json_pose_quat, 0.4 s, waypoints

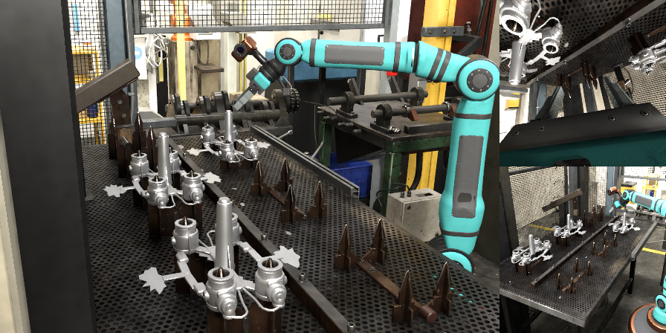R 736 156 1127, 65 23 -72, -34 94 0, 75. Camera 33 1710 1480, 37 -87 -31, -92 -40 1
{"arm": {"position": [0.736, 0.156, 1.127], "rotation": [0.367, -0.160, 0.914, 0.062], "gripper": 0.075}}

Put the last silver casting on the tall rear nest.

{"arm": {"position": [0.761, -0.007, 1.095], "rotation": [0.394, -0.097, 0.913, 0.041]}}
